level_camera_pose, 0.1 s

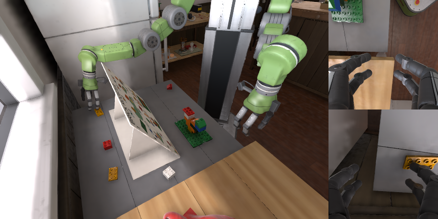R -432 533 682, -25 95 -20, 61 -1 -80, 96, tips 18 -54 147, 18 58 146, -18 54 147, -18 -54 147. L 276 429 382, 0 100 0, 89 0 46, 46, tips 18 31 147, 18 -31 146, -18 -31 146, -18 30 146. Base. Camera 559, -3 66 75, 100 5 0
R392633420475595480561499420096t500500500i500500500m500500500r500500500 L569607346500600500589500546046t500500500i500500500m500500500r500500500 B500500500

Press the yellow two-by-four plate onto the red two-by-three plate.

R394634428479596483561499420080i500493501r500499500 L569607345500600500589500546046
